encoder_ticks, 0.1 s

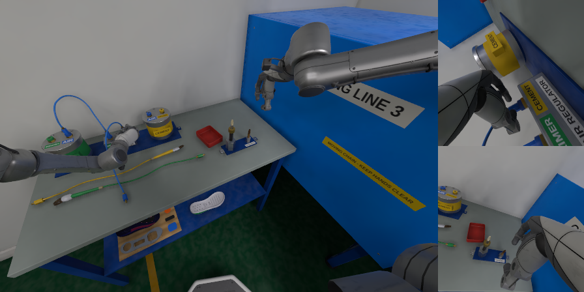R joints 107 78 -105 128 65 -52 86, 626 -219 331, 0 13 -99, 100 0 0, 27, tips 15 21 122, 17 81 123, 7 47 80, -11 43 71. L joints 69 53 -116 70 -41 -50 74, 830 381 103, 78 61 -13, -62 79 -1, 9, tips 17 -35 121, 18 -71 122, 7 -48 69, -11 -46 61. Torso joints 761. Base. Camera 137 -10 642, 69 -9 -71, -13 -99 0
3269,2936,854,3503,2793,1454,3032,27,15,21,122,17,81,123,7,47,80,-11,43,71,2828,2652,731,2841,1586,1477,2895,9,17,-35,121,18,-71,122,7,-48,69,-11,-46,61,761,0,0,2048

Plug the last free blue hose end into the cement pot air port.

3267,2936,853,3504,2789,1455,3034,27,15,21,122,17,81,124,7,47,80,-11,43,72,2842,2667,716,2924,1619,1425,2849,25,15,-22,122,16,-82,123,7,-48,75,-11,-44,67,763,0,0,2048
